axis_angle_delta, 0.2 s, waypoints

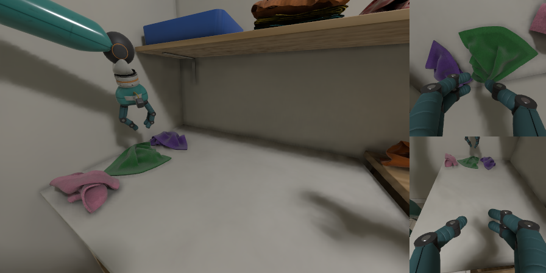R 459 -225 980, 15 80 -59, 99 -10 12, 35, tips 0 -27 146, 12 26 146, -12 25 147. L 516 455 909, 23 18 -96, -87 48 -12, 23, tips 0 21 145, 12 -20 147, -12 -19 146. Base. Head 26 24. Camera 191 40 1073, 82 40 -41, 43 -90 0

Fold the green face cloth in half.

right position: 0.0 0.0 0.0; gripper: 3.5; thumb: 0.0 0.0 0.0; index: 0.0 0.0 0.0; middle: 0.0 0.1 0.0
left position: 0.6 0.7 -0.9; rotation: -0.26 -0.19 0.95 7.9; gripper: 2.3; thumb: 0.0 0.0 0.0; index: 0.0 -0.1 0.0; middle: 0.0 0.0 0.0
